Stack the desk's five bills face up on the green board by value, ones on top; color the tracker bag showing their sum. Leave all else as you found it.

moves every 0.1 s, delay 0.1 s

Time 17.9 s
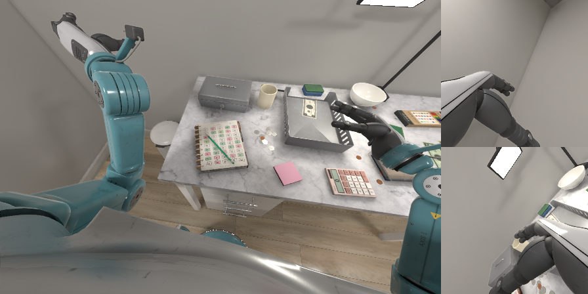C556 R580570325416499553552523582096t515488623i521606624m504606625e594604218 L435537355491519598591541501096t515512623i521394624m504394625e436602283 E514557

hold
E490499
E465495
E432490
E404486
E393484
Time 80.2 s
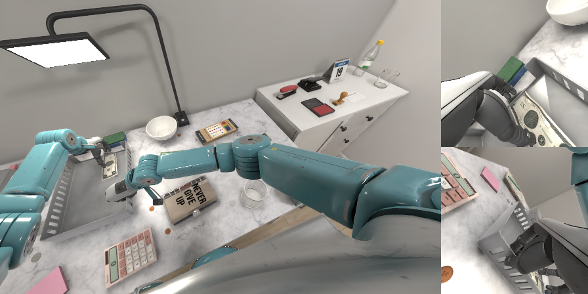C551 R419633300473594521410482461000t515540624i522551626m505552625e523577306 L376637345500599489534490407080t515500624i521406626m504406625e404577259 E480552

hold
Rt507527488i497478489
hold
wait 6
L500505500
L500509500501500500500
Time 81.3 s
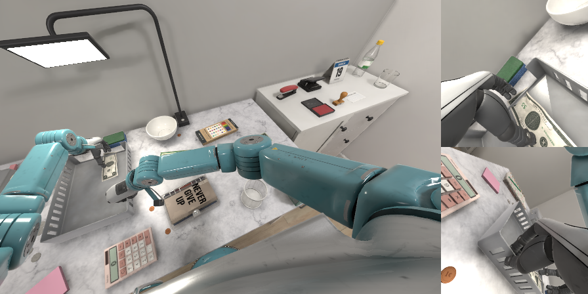C551 R420633299473594521410482461000t515540624i521551626m505552625e524578307 L375637345500599489534490407080t515500624i521406626m504406625e404577259 E480552

L500509501
L500507500
L500505501
L500506500
L500505500
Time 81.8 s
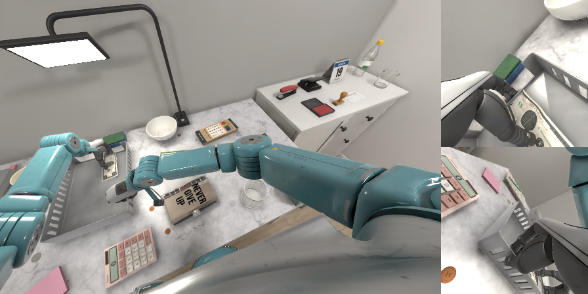C551 R420633299473594521410482461000t515540624i521551626m505552625e524578307 L375641345500599490534490406080t515500624i521406626m504406625e406578260 E480552

L500506500
R500499500
R500498499
R500497499
R500497498 Li500498499
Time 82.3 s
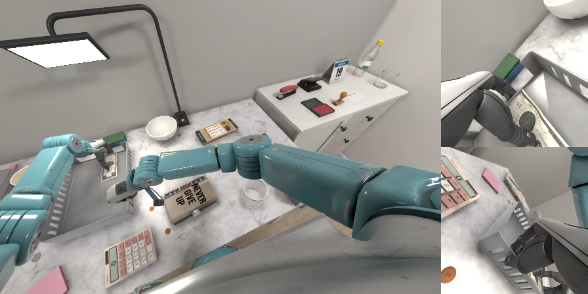C551 R420633300473594521410482461000t515540624i521551626m505552625e524578307 L375642346500600491534491406079t515500624i521407626m504406625e406577261 E480552

R501497497 Li500497499m499499501
R501498497
R502499497 Lm499498501
R502500496t508527487m499494497 Li500499500
R501500496 Li500501500m500495500
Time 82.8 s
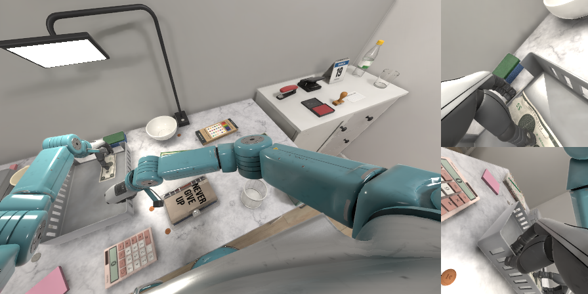C551 R420632298473594521410482461000t515540624i521551626m505553625e524578307 L375643346500600491534492406079t515501624i521405625m504408625e406578261 E480552

R501499496
Lm499494500
L500503498m499493500
Li500500501m499493501
Lm499492501
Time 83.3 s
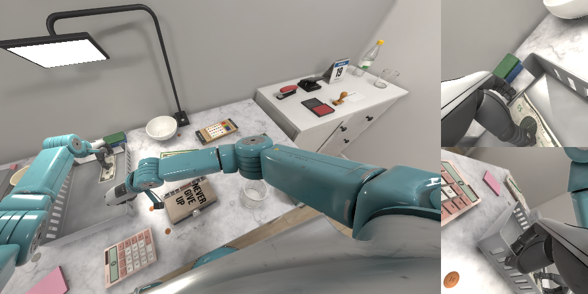C551 R420632297473594521410482461000t515540624i521551626m503553625e525579307 L375643346500600491534491406079t515501624i521406625m504408625e406578261 E480552

hold
Lm500493500
Lm500494500
L500502499499500500500t500496500i500501499m500499500
L500495498499501500500t500491500i500506499m500508500
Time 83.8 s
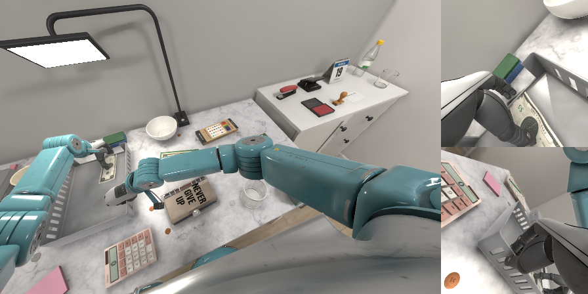C551 R421632297473594521410482461000t515540624i521551626m503553625e525579307 L375642346500600491534492406081t515500624i521406626m504404625e406578261 E480552

L501487497499504501500t500487500i500511500m500512500
R502499496 L503484495500512503500t500487500i500513500m500512500e487501487
R504499492 L505489491499521506500t500488500i500513500m500512500
R504500490 L507494489499526507500t500490500i500512500m500512500
R504500490 L507495489500528508500t500491500i500512500m500512500
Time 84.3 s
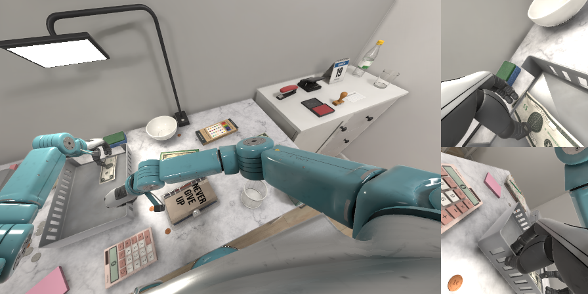C551 R422632295473594521410482461000t515540624i521551626m503553625e526580306 L377637342489599491508492401044t515482624i521424625m504422625e401580253 E480552

R504500490 L507496489500528508500t500491500i500510500m500512500
R504499491 L506497489500527507500t500496500i500505500m500505500
R504499491 L507499490499528506500t500498500i500503500m500505500
R504500491 L507499492499528505500t501498499i500503499m500502499
L509501496500528504500t501486496i500510497m500506498
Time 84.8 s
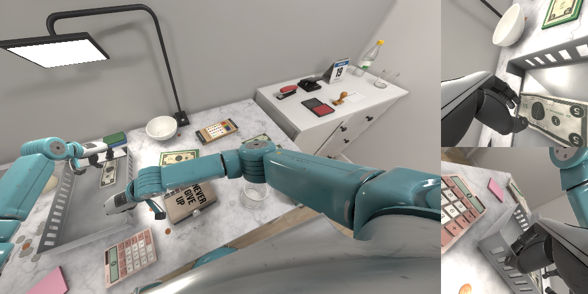C551 R424632290473594521410482461000t515540624i521551626m503552625e528582305 L380636337475597500459490409026t515474624i521434625m504433625e396580247 E480552

L509502498500528503500t500499500i500501500m500501500
L509504500500528502500t501492498i500504499m500503499
L509505502500526501500t500505502i500495502m500498501
L508505503500520500500
L505503503499513500500t499505502
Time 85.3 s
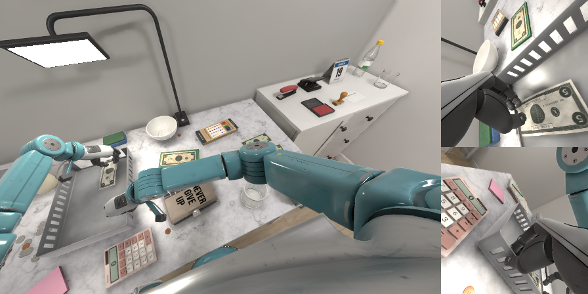C551 R424632289473594521410482461000t515540624i521551626m503552625e528583305 L385638338475596513423488437020t516470624i521435625m504434625e398577253 E480552

L503502502499507500500
L501501500
hold
hold
hold
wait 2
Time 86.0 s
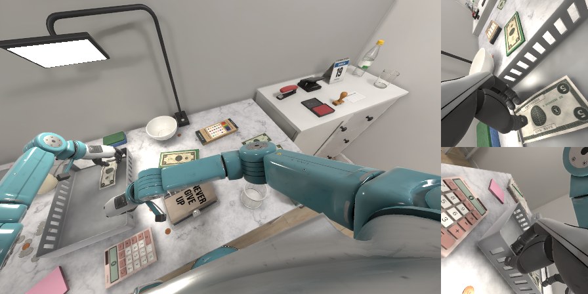C551 R424632289473594521410482461000t515540624i521551626m503552625e528582305 L386638338476596514419488442024t515473625i521434626m504434625e399576255 E480552

L502502501
L504504502
L504506502
L502508501
L501508501
L500506500t500495500i500504500m500503500
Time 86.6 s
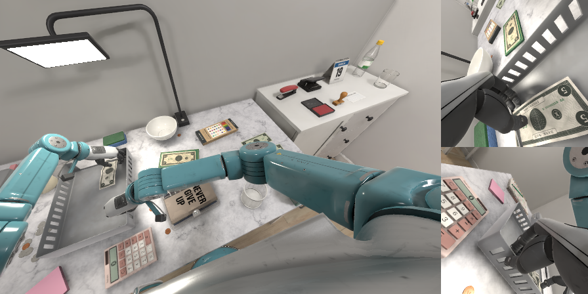C551 R424632289473594521410482461000t515540624i521551626m503552625e528582305 L387640339476596514420488442024t515473625i521434626m504434625e401577256 E480552

L499504500t500493500i500506500m500505500
L497503499i500505500m500505500
R500499499 L496503498500500500500t500494500i500505500m500505500
Lt500495500i500505500m500505500
L497502498t500495500i500505500m500505500
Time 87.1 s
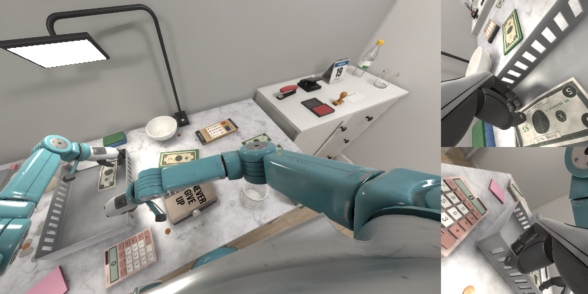C551 R424632289473594521410482461000t515540624i521551626m503553625e528583305 L386642339476596514419489442010t515466625i521441625m504439625e401577257 E480552

Lt500495500i500505500m500505500
L498502499t500494500i500505500m500505500
Lt500493500i500505500m500505500
L499502499t500494499i500505499m500505500
Lt500493499i500505499m500506500
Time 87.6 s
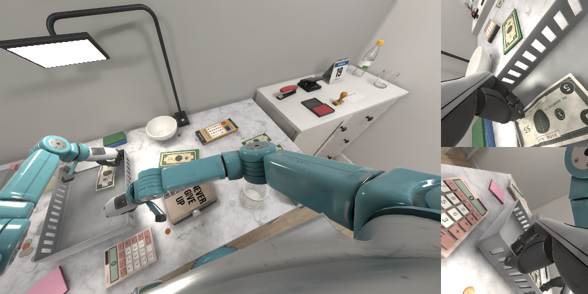C551 R424632289473594521410482461000t515540624i521551626m503553625e528583305 L386642339476596514419489442000t515459625i521448626m504447626e401576257 E480552

Lt500495498i500503499m500502499
Lt501492497i500506498m500502498
L499500499t502485495i499510496m501505497
L499498499t502482495i499511496m501506498
L500496499
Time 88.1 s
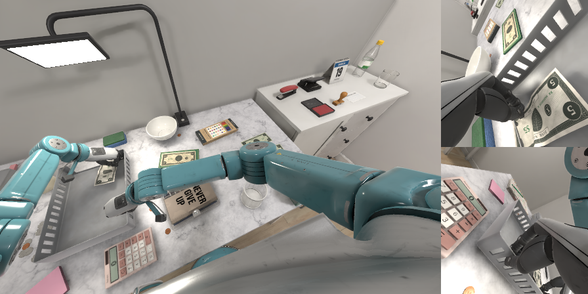C551 R424632289473594521410482461000t515540624i521551626m503553625e528582305 L386642339476596514419488442000t514458625i521451625m504450625e401576257 E480552

L500494500t502486495i498510496m500503499
L500494500t502489496i498507497m500502499
L500493500t501490497
L500494500t502488496
L500495500t502486496i499507497
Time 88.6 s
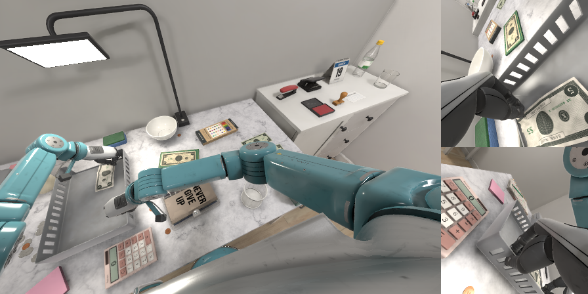C551 R424632289473594521410482461000t515540624i521551626m503553625e528582305 L386639339476596514419488442000t514458626i521452625m504452625e400576256 E480552

Lt502484495i499508497m500503499
Lt501498499i500498501m500497501
hold
hold
Lt501498499m500499500
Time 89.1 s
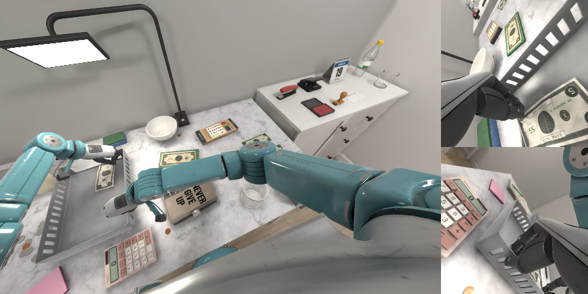C551 R424632289473594521410482461000t515540624i521551626m503553625e528582305 L386638339476596514419488442000t514459625i521449626m504451625e399576255 E480552

Ri498477488
Lt501497499
Li500502499
hold
hold
Li500499500
Lt501497499
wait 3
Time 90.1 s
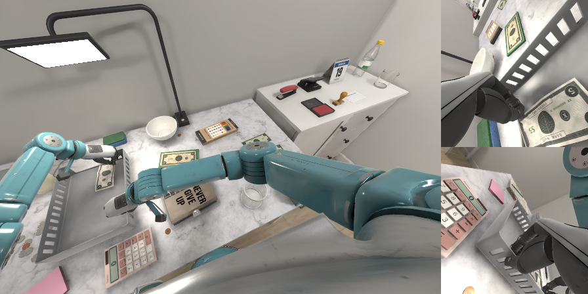C551 R424632289473594521410482461000t515540624i521551626m503553625e528583305 L386638339476596514419488442000t514460625i522451625m504450625e399576255 E480552

hold
hold
Li501498500
hold
hold
Lt501497499
hold
hold
hold
hold
Lt500497499
hold
hold
hold
Lt501497499
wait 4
L500499500
R500499500e500500505 Le496503498
Re500503507 L499499500e493507496
R500499500e500509508 Le491512495
Re500512508 L500499500e490515495
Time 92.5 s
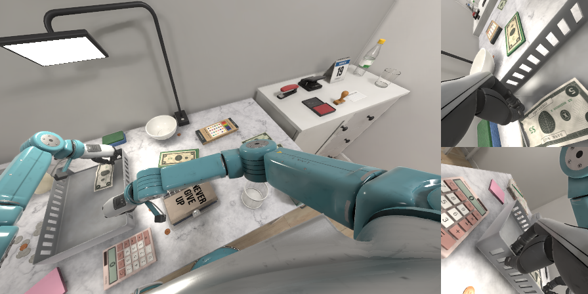C551 R424630288473594521410482461000t515540624i521550626m503553625e528581306 L386635338476596514419488442000t514460625i522451625m504450625e398575254 E480552

Re499514509 Le490517495
Re499514510 Le489518496
Re498514510 Le490517497
Re498513509 Le491515498
R500500500e498511507 L500500500e493512499
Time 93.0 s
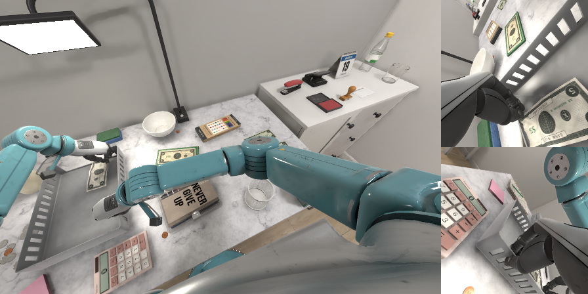C551 R426620284473594521410482461000t515540624i521550626m503553625e529578307 L387626334476596514419488442000t514460625i522451625m504450625e394575247 E480552

Re499508505 L500501500e495508499
Le498504500
hold
hold
hold
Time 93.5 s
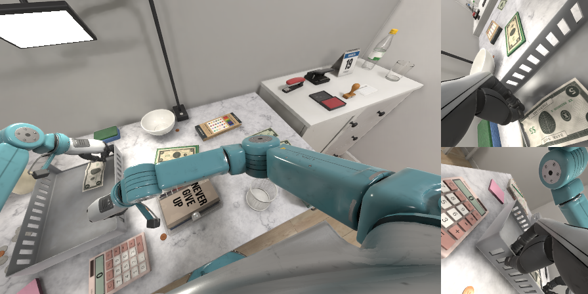C551 R426617283473594521410482461000t515540624i521550626m503553625e529578307 L388622333476596514419488442000t514460625i522451625m504450625e393575246 E480552

hold
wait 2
L497500499500501499500t500500499i501495501m500497500
L495499499501502498500t500515501i502478504m500488501
L494499499502503497500t500533501i503464503m500471502
L494499499501503497500t501537500i501458500m500462500
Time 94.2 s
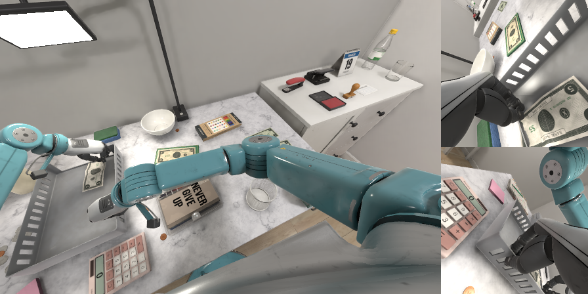C551 R426617283473594521410482461000t515540624i521550626m503553625e529578307 L387622332478596515418490443001t514463625i522447626m504446626e392574246 E480552

L494500499501503497500i499472497
L495500499501503497500i498484497
L495500498501503497500i498491497m500495499
L495499499501503497500t500501499i499498498
L494499499501502497500
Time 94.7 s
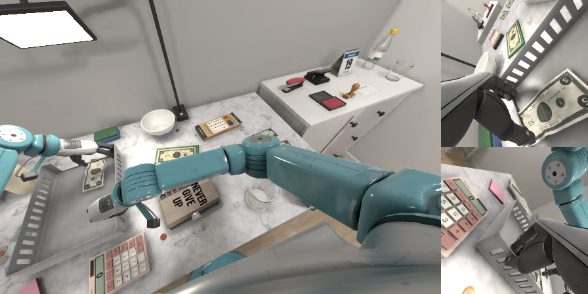C551 R426617283473594521410482461000t515540624i521550626m503553625e529578307 L384622332485597518415496448078t514500625i522405626m504408625e392573247 E480552

L494499499501502497500t501499500
L494500498500503498500
L495500498500503498500
L496500498
L496500499499501499500
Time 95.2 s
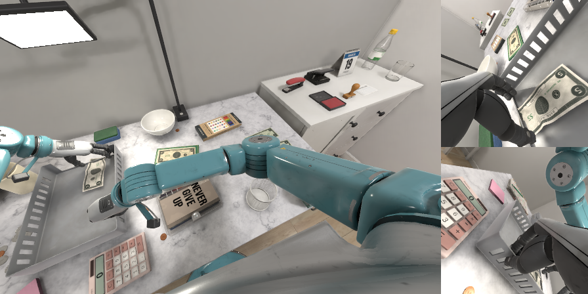C551 R426617283473594521410482461000t515540624i521550626m503553625e529578307 L381622331490597520412501452076t515499624i521407625m504408625e393571249 E480552

L497501499
L498501499499501499500
L498501499
L498500499499500499500
L498500499
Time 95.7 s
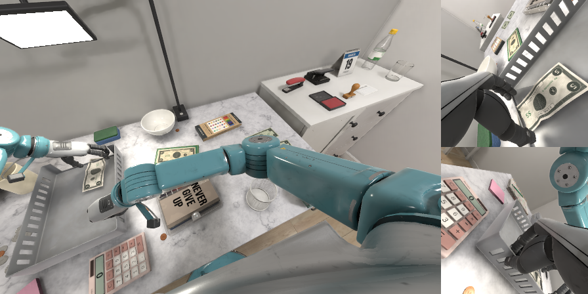C551 R426617283473594521410482461000t515540624i521550626m503553625e529578307 L380622330492598519412502453076t515498624i521407625m504408625e393569251 E480552

L498500499499501500500
hold
hold
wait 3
L500501500
L500504500
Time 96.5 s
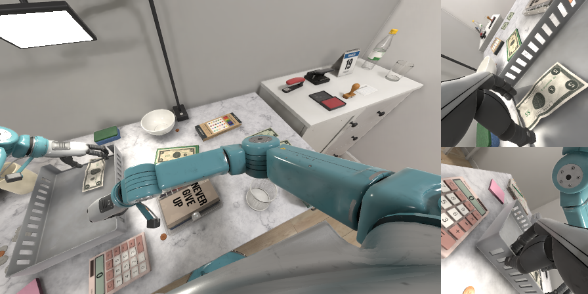C551 R426617283473594521410482461000t515540624i521550626m503553625e529578307 L379622330492598518411501454076t515498624i521407625m504408625e393568253 E480552

L500508500
L500509500
L500509500
L500507500
L500505500
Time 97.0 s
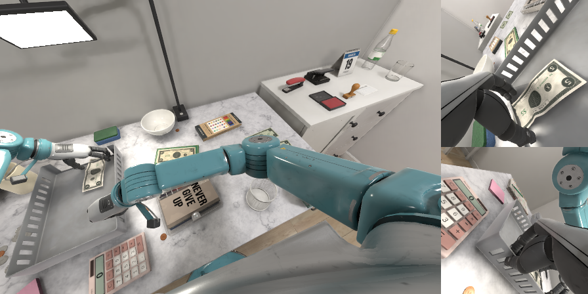C551 R426617283473594521410482461000t515540624i521550626m503553625e529578307 L379626330493598518411502454076t515498624i521407625m504408625e395569254 E480552

hold
Li500501500
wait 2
L499500499t500495500i500506500m500506500
L498500499t500489500i500511500m500511500
L498500499t500489500i500513500m500512500
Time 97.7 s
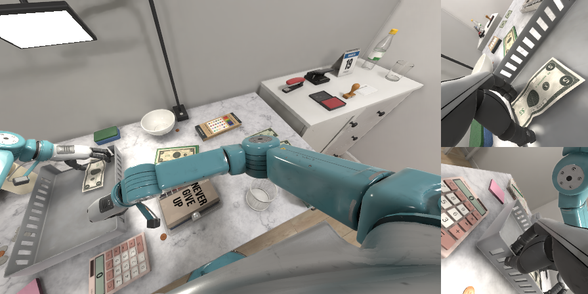C551 R426617283473594521410482461000t515540624i521550626m503553625e529578307 L379627330493598518411502454070t515496625i521411625m504411625e395569254 E480552

L498500499t500489500i500512500m500511500
Lt500492500i500505500m500505500
Lt500497500i500504500m500504500
Lt500497500
L499501500t500499500
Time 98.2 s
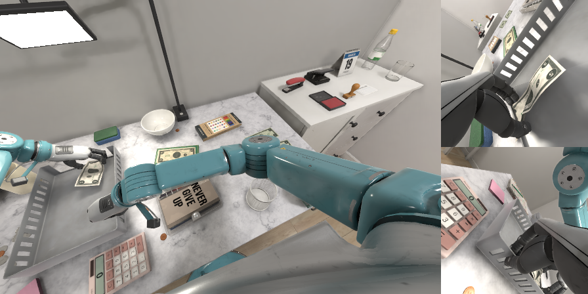C551 R426617283473594521410482461000t515540624i521550626m503553625e529578307 L378627329493598518411502454046t515484625i521423625m504423626e395569254 E480552

Lt500493499i500506499m500504499
Lt500488498i500509499m500506499
Lt501488498i500509499m500506499
Lt500494499i500505500
Lt500503501i500499501m500502500
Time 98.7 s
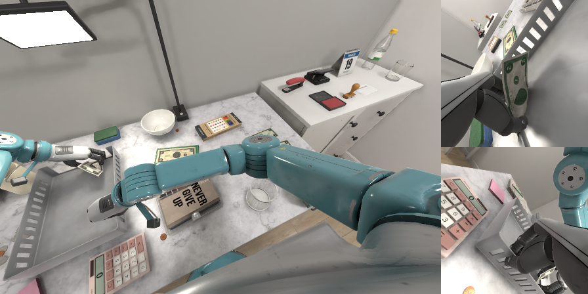C551 R426617283473594521410482461000t515539624i521550626m503553625e529578307 L378627329493598518411502454027t516473623i521433624m504429625e395568254 E480552

L500500500t499506502i500497501
L500499500i500498501m500501501
L500498500t500502500m500502500
L500496500t500499500i500501500
L500495500m500502500
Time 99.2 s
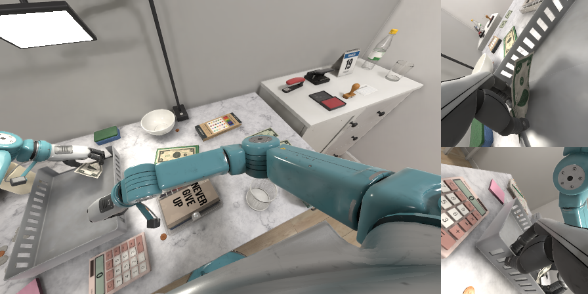C551 R426617283473594521410482461000t515539624i521550625m503553625e529578307 L378626329492598518411501454032t515478624i521431626m504430625e395569254 E480552

L500495500
L500496500t500504500i500493500m500494500
L500497500t500505500m500493500
hold
hold
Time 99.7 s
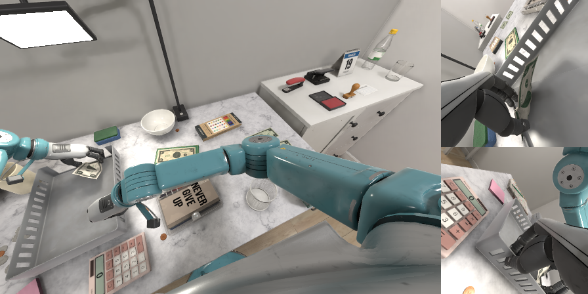C551 R426617283473594521410482461000t515539624i521550625m503553625e529578307 L378624329492598518411501454040t515480625i521426625m504426625e394568253 E480552

hold
L500498499505501498500
L499497498509501495500
L499497497511502494500
L500498498510502495500t500495500i500503500m500503500
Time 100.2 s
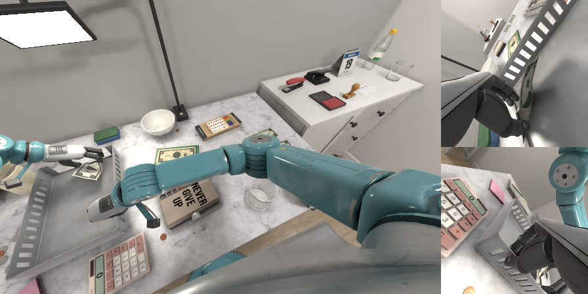C551 R426617283473594521410482461000t515539624i521550625m503553625e529578307 L378623329497597526411509455042t515481625i521425625m504425625e393570251 E480552

L499499498506502497500t500493500i500505500m500505500
L498500498i500505500m500505500
L498501499t500495500i500505500m500505500
L498501499t500495500i500505500m500505500
L497501499i500505500m500505500
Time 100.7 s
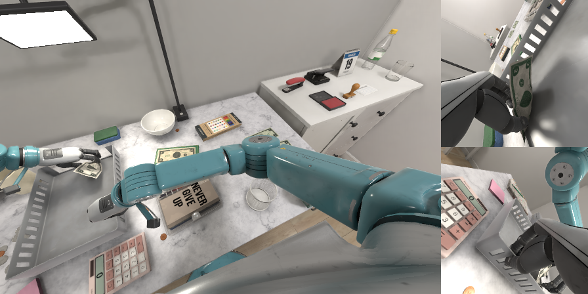C551 R426617283473594521410482461000t515539624i521550625m503553625e529578307 L378623329501594533410516458028t515474625i521431625m504431625e392572248 E480552

L497501499t500495500i500505500m500505500
L498501499500499501500t500495500i500505500m500505500
L498501499499499502500t500495500i500505500m500505500
L498501499499499503500t500495500i500505500m500505500
L498501499499499503500t500495500i500505500m500505500
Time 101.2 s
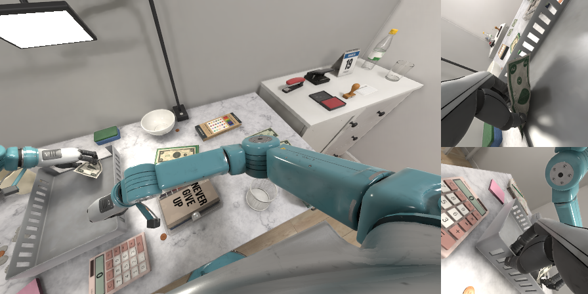C551 R426617283473594521410482461000t515539624i521550625m503553625e529578307 L376623328499595532411514457013t516467625i521439626m504439625e392572248 E480552

L498501499499499502500t500495500i500506500m500505500
L498501499499499502500t500495500i500506500m500505500
L498501499499499502500t500495500i500506500m500505500
L498501499498500503500t499494500i500506500m500505500
L498501499498500503500t500493500i500507499m500505500
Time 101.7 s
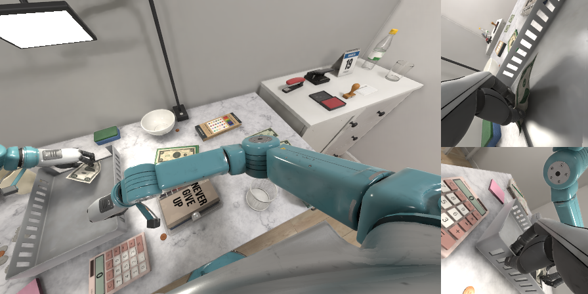C551 R426617283473594521410482461000t515539624i521550625m503553625e529578307 L375624327494595530411509455000t516461625i521446626m504447626e391572246 E480552

L499501500499499502500i500507498m500506500
L500501500499499502500t500492497i499508497m500503498
L500501500499499502500t501479493i498516494m500508496
Lt503468487i497522490m501511494
Lt503465485i495524489m501512494
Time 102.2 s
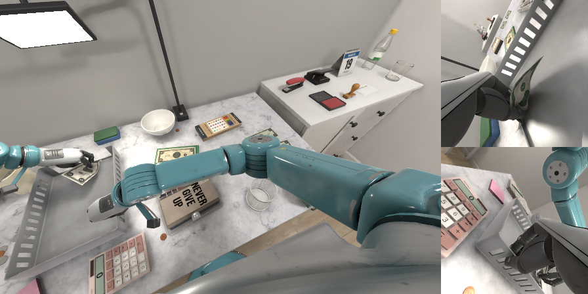C551 R426617283473594521410482461000t515539624i521550625m503553625e529578307 L374624327490596528411504454000t515459626i524449626m504450626e391572246 E480552

L501500500t504466484
Lm500512494
hold
hold
hold
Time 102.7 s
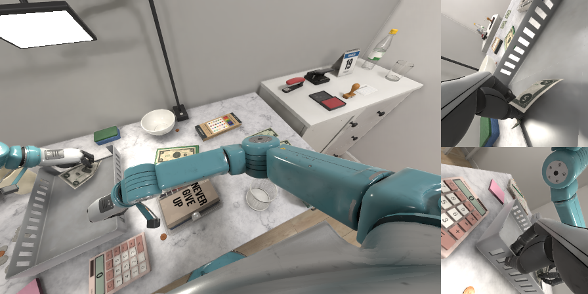C551 R426617283473594521410482461000t515539624i521550625m503553625e529578307 L375625327490596528411504454000t514458626i523450626m506450626e391573245 E480552

hold
hold
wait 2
R500501500t508531484i498475486m501492496 L500500501t505462482i495524488m499513493
R500502500t508533482i498474485m501491496 L500500502t506460480i495526486m499514492
R500503500t508534482 L501498502t506459479
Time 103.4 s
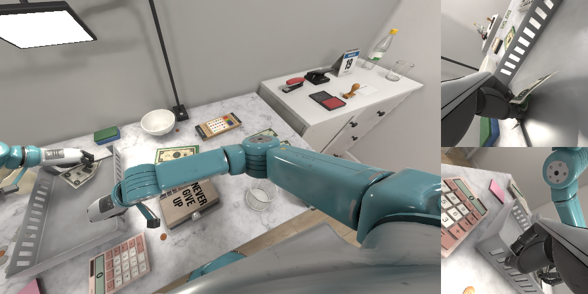C551 R426617283473594521410482461000t515540624i521550625m503553625e529578307 L375625327490596528411504454000t514458626i523450626m506450626e391573246 E480552

R500504500i498473485 L501496503
R500504500 L502495503
R500503500 L502494504
R501504500 L502493504500500501500
L502492505
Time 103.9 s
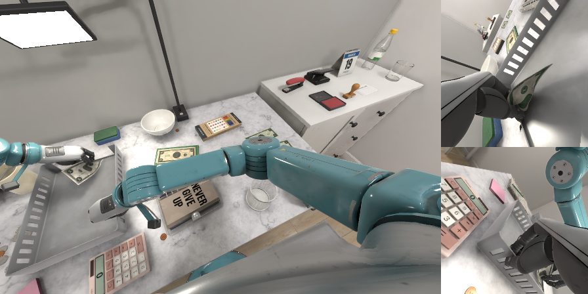C551 R426618283472594521410482461000t514540624i521550626m503552625e529579307 L375622329490596528411504454000t514458626i522450626m505450626e392572247 E480552

L502492505
L502492505
L502492504
L502491504
L502491504
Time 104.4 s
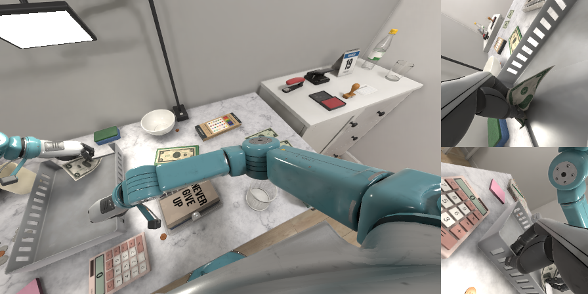C551 R426618283472594521410482461000t514540624i521551626m503552625e529579307 L376619331489596528411503454000t514458626i522449626m505450626e392570249 E480552

L502492503
L501493502
L500494502
L500495502
hold
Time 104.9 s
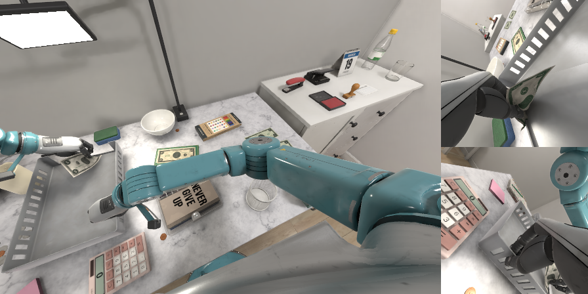C551 R426618283472594521410481461000t514540624i521551626m503552625e529579307 L377615333489596528411503454000t514458626i522449626m505450626e391569249 E480552

L500499500
hold
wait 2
R501505501 L499502500500499500500
R501503501 L499504501500498500500
R501501501 L499506502500497500500
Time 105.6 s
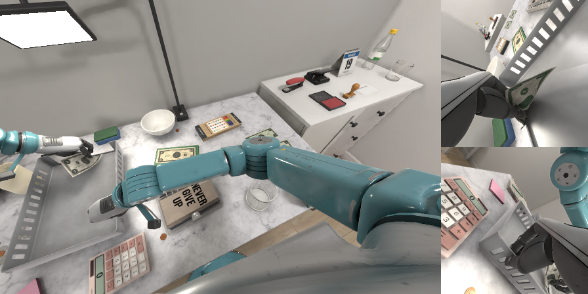C551 R426618283472594521410482461000t514540624i521551626m503552625e529579307 L377616333489596527412503453000t514458626i522449626m505450626e392569249 E480552

R501499500 L499507502500496500500
R501499498 L499508503500495500500
R501498497 L499507503500495500500
R501498497 L499506503500495500500
R502499496 L498505503501495500500
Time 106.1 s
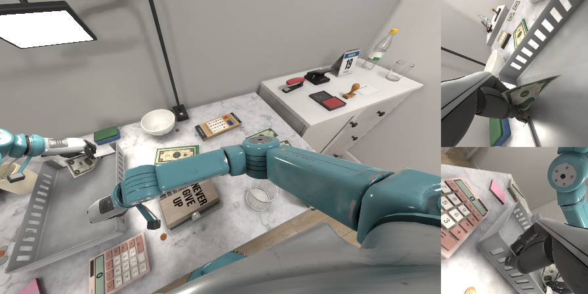C551 R427617282473594521410482461000t514540624i521551626m503552625e529579307 L377620334487596526416504446000t514458625i522449626m505450626e393571249 E480552

R502499496 L498505504501495500500
R502500495 L498504504500495501500
R502500495 L498503504500496501500
L499502504500497500500
R502499496 L499502504501497500500
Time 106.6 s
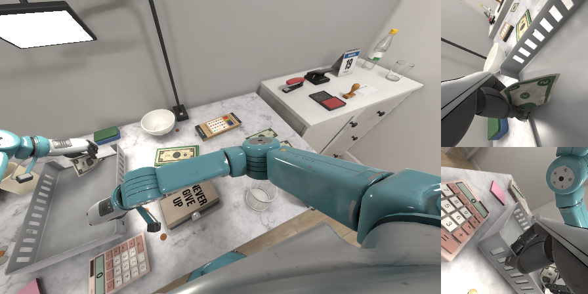C551 R427617281473594521410482461000t514540624i521551626m503552625e529579307 L376622335486596525420504440000t514457625i522449626m505450626e393572249 E480552

L499501504
L499500503
hold
R501500497 L499500501500499501500
L499500501
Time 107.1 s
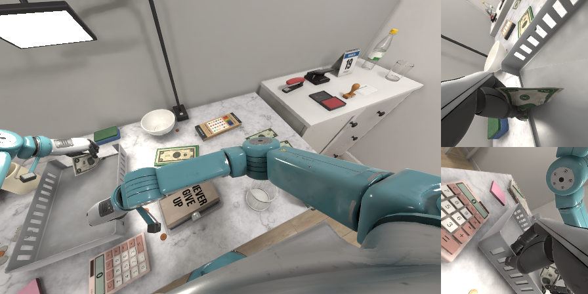C551 R427617281473594521409482461000t514540624i521551626m503552625e529579307 L376622337485596525421504438000t514457625i522449626m505450627e394572250 E480552

hold
hold
hold
hold
L500498500
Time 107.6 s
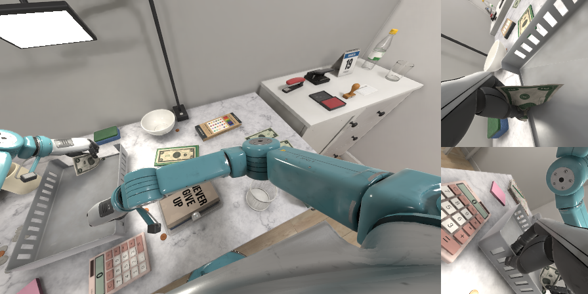C551 R427617281473594521409482461000t514540624i521551626m503552625e529580307 L376622337485596525422504438000t514457625i522449626m505450626e394572249 E480552

R500500499 L501497499
R500502500 L502496498
R499503501 L503495498
R500503502 L503493498
R500503501 L503493498
